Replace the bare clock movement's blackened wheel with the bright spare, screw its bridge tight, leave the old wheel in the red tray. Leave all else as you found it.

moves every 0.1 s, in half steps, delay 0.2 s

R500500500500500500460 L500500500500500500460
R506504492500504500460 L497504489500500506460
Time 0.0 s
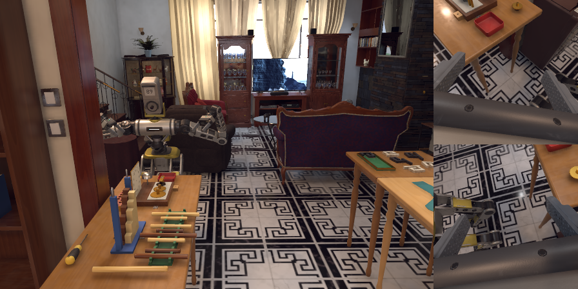C517 R340637769575566492492496400110e262653808 L468636774441555441438516577110e511668842

R513510476499508499460 L492508472498500516469
R526520452500516497464 L483518444499502531500
R541530427500526497500 L474526415498502547500
R549536412499530496500 L472530396496502556500
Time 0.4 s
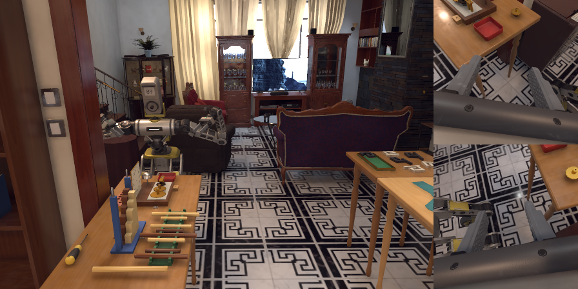C517 R343639763575565486485496401034e263654805 L466638768434547441437508577059e510670842

R550538408500532494500 L471530392496502562500
R547538408500532494500 L473528393496502559500
R546536412497532494500 L475526399496500556500e495512460
R546534415497532494500 L478524405496500554500
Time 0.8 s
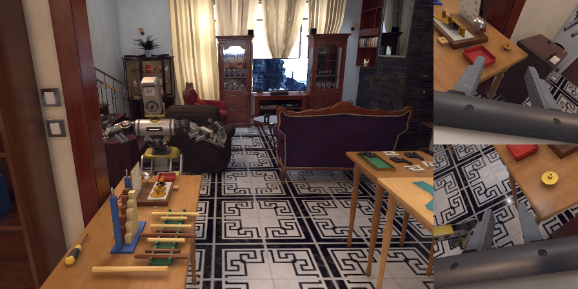C517 R354648744572563470463498407034e270658795 L460644745420513442441483579059e509675838

R546536412499532496500 L479522406499498551500
R547538408499534496500 L472512416499500542500
R549538406499534496500 L462494437499500525500
R546540409499532496500 L454472464501498507500
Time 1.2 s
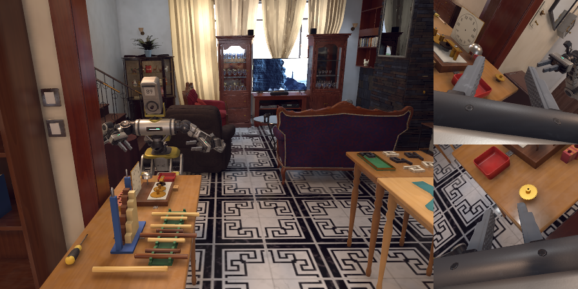C517 R364656724565560453442498419034e279662785 L454649725420482442451463579059e503683824

R540546420499528496500 L449450493505498487500
R532550438499522496500 L445436514506498472500
R522552459499512499500 L443432527506496466500
R515550475500506500500 L444432531506496463500e533396485
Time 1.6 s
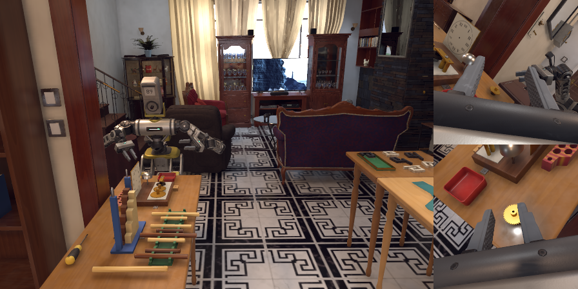C517 R373665707556558440427500432034e291667777 L443640721420489441448464577059e507673818

R509538486 L447432534506498461500e508432462
R506526492 L451432533506498461500e490462440
R503514497 L448430533508496459500e468474406
R500506500 L446424533509494458500e446466377
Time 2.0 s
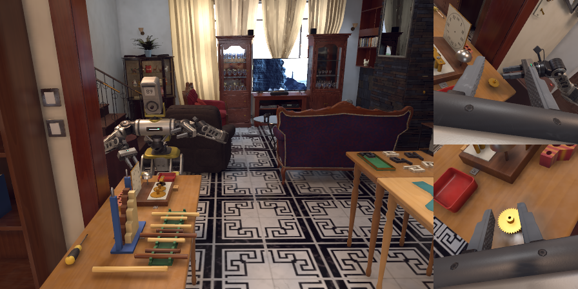C517 R376674704554558439425500434034e293671777 L431625728422515439438478575059e510657810

L446424533508494459500e435436380
L450426534506496461500
R500498500 L463440527505498468500
L476462518503498477500
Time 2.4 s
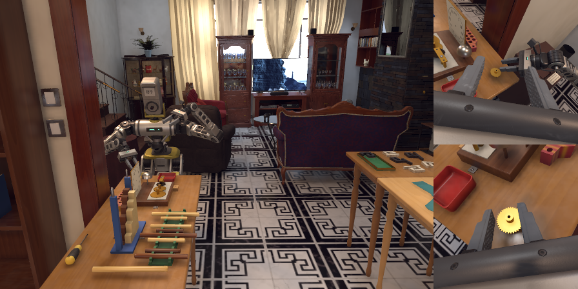C517 R376674704554558439425500434034e293672777 L420609735433542438430494571059e497643786

L487482510503498489500
hold
hold
hold
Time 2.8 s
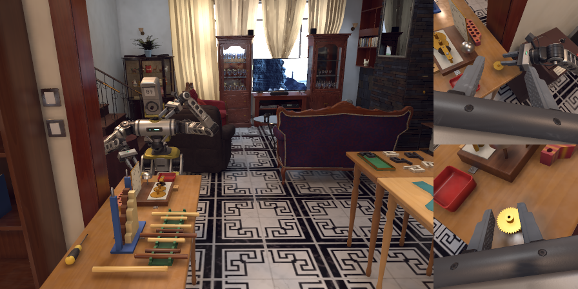C517 R376674703554558439425500434034e293672777 L416604738439550439429500570059e492634781

hold
R503508497
R507518493
R510532490499502499500
R512540489
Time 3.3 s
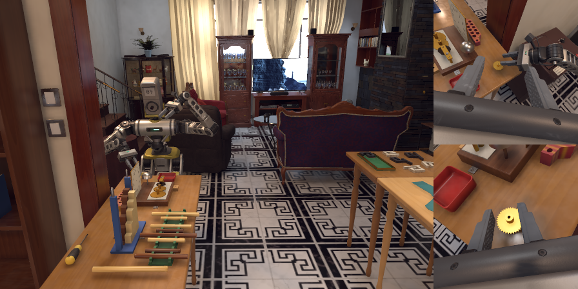C517 R376676703554558439425500434034e294672777 L416604738439550439429500570059e492634781

R510540487
R507532490
R506522494
R503516497
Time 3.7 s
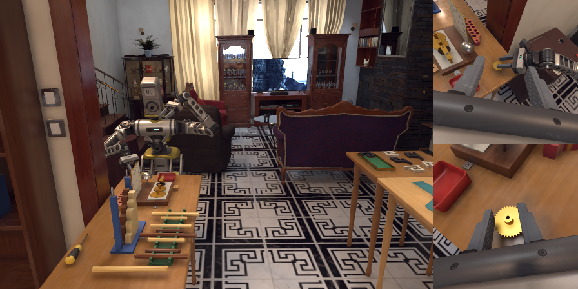C517 R379684700554557438424500435034e296676778 L416604738439550439429500570059e492634781

R501508499
hold
R500500500
R500500500500500500466
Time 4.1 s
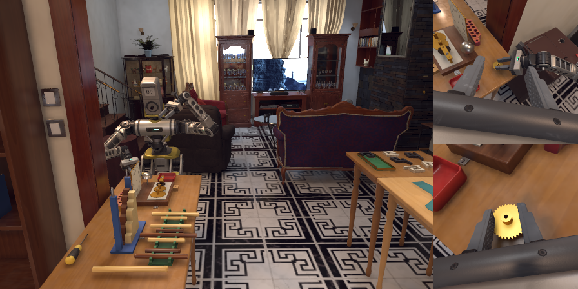C517 R379686700554557438424500434034e297677778 L416604738439550439429500570059e492634781

hold
hold
hold
hold
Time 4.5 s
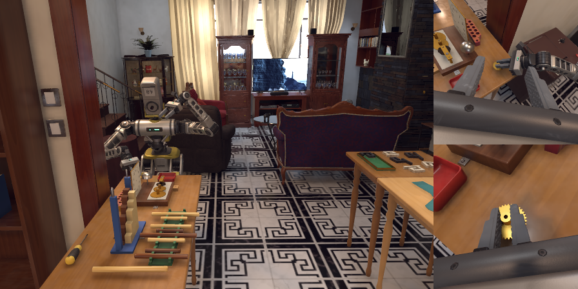C517 R379687700554557438424500434014e297677778 L416604738439550439429500570059e492634781

hold
R499486501
R497466503
R494436506
R491416511
R482404525499498499500
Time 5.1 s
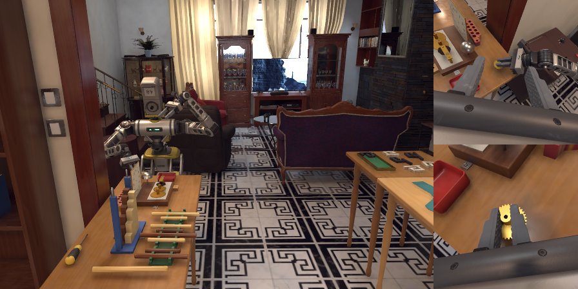C517 R379679701554557438424500434014e296674777 L416604738439550439429500570059e492634781

R477402539
R469400549497498497500
R468400553497496497500
R466400554497496497500
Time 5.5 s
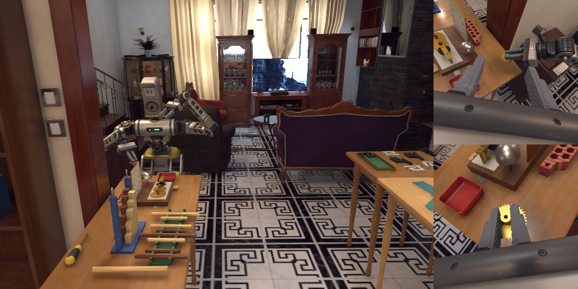C517 R374658708555556438425500434014e291665776 L416604738439550439429500571059e492634781

R465398556497498497500
R465398556497498497500
R466400554497496497500
R466400554497496497500
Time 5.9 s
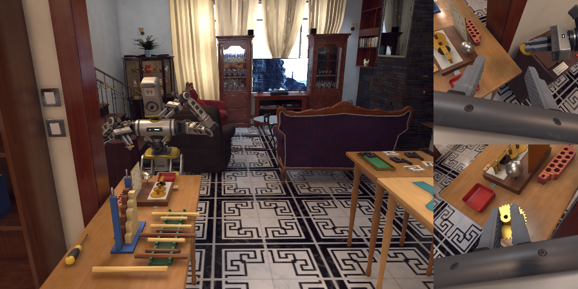C517 R366636721557553438427500432014e285655777 L416604738439550439429500571059e492634781

R466402554497496497500
R469406552
R471414547499498499500
R478436535497498497500
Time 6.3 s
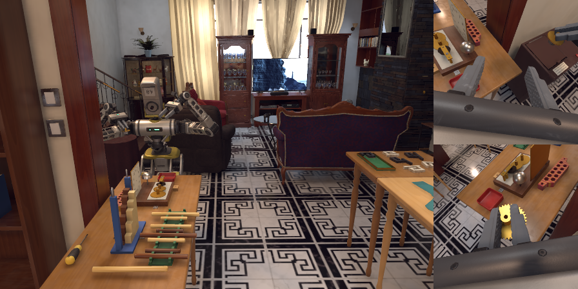C517 R358614733560551438428500430014e282643778 L416604738439550439429500570059e492634781

R487460521
R494480508
hold
hold
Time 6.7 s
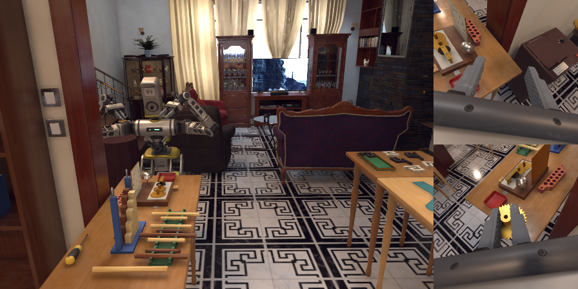C517 R355604738561550438429500430014e282637779 L416604738439550439429500570059e492634781

hold
R500500500 B500500501
B502500506
B504500513
B505500520
B507500526
